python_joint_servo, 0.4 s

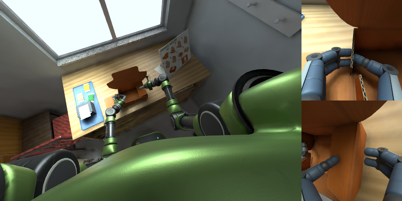R joints 4 8 81 67 -86 58, 584 -90 843, 42 44 -80, 29 -90 -34, 49, tips 0 -34 130, 12 32 131, -12 32 131. L joints -3 -9 86 74 -39 19, 586 136 818, 91 0 -42, -1 -100 -4, 0, tips 0 8 129, 12 -7 130, -12 -6 130. Torso joints 664. Base. Camera 89 -18 1646, 39 -12 -91, -29 -96 0
right.servo_j([0.070, 0.139, 1.419, 1.169, -1.494, 1.016])
right.gripper.move(0.049)
right.move_thumb(0.000, -0.034, 0.130)
right.move_index(0.012, 0.032, 0.131)
right.move_middle(-0.012, 0.032, 0.131)
left.servo_j([-0.047, -0.155, 1.496, 1.292, -0.684, 0.331])
left.gripper.move(0.000)
left.move_thumb(0.000, 0.008, 0.129)
left.move_index(0.012, -0.007, 0.130)
left.move_middle(-0.012, -0.006, 0.130)
torso.move(0.664)
base.move(0.000, 0.000, 0.000)

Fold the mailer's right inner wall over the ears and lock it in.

right.servo_j([-0.002, 0.071, 1.503, 1.046, -1.309, 1.024])
right.gripper.move(0.036)
right.move_thumb(0.000, -0.033, 0.130)
right.move_index(0.012, 0.022, 0.131)
right.move_middle(-0.012, 0.022, 0.131)
left.servo_j([-0.049, -0.158, 1.474, 1.354, -0.671, 0.240])
left.move_thumb(0.000, -0.003, 0.123)
left.move_index(0.012, 0.004, 0.122)
left.move_middle(-0.012, 0.005, 0.123)
